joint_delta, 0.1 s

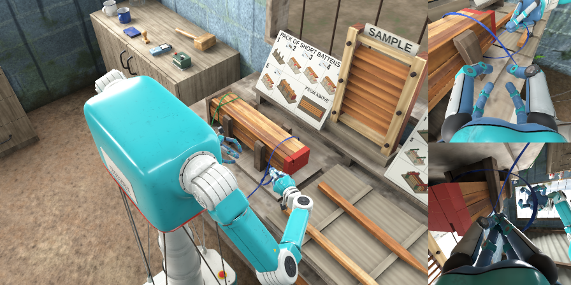R joints 8 38 -33 93 124 -43 -131, 397 -136 948, 28 94 -16, -51 30 81, 0, tips 0 -5 125, 5 0 127, 0 6 128, -5 0 127. L joints 15 38 -58 115 28 -23 140, 351 28 941, 42 -80 -42, -49 -59 64, 36, tips 0 25 123, 24 0 123, 0 -25 123, -25 0 123. Torso joints 592. Base. Camera -320 -792 2093, 40 58 -71, 79 -62 -6

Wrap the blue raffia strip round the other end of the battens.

R550473486438512428485500t500517490i470500483m500469482r530500482 L501501500499501501500501t500500499i500500500m500500500r500500500 B500500500
